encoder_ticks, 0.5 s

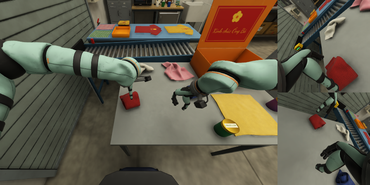R joints 128 82 -115 132 -107 55 -154, 437 -185 110, -22 -14 -97, 79 55 -26, 26, tips 12 20 104, 17 59 105, 3 59 105. L joints 114 45 -92 108 102 -101 144, 529 55 103, -10 -5 -99, -92 -37 11, 81, tips 13 11 103, 18 -88 105, 3 -90 105. Torso joints 149. Base. Head 0 36. Camera 213 -1 474, 64 0 -77, 0 -100 0
3508,2979,741,3545,825,2679,292,26,12,20,104,17,59,105,3,59,105,3344,2564,1006,3282,3211,901,3681,81,13,11,103,18,-88,105,3,-90,105,149,0,0,2048,2049,2453

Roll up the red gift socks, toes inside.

3508,2979,741,3545,825,2679,292,26,12,20,105,17,59,105,4,59,105,3343,2525,958,3330,3143,875,3796,81,13,10,103,18,-90,105,3,-90,105,149,0,0,2048,2049,2453
